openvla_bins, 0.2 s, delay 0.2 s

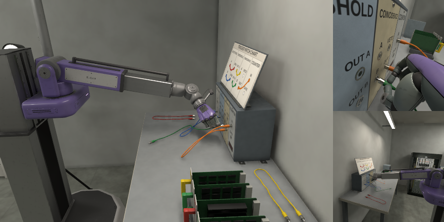R 252 81 1155, 54 82 20, 6 20 -98, 0, tips 18 38 105, 19 56 104, 7 33 70, -7 28 64, -17 31 57. Base. Camera 589, -5 -93 -37

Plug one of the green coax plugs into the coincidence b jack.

131 127 128 128 128 128 0 128 128 128 128 128 128 128 128 128 128 128 128 128 128 128 128 128 128
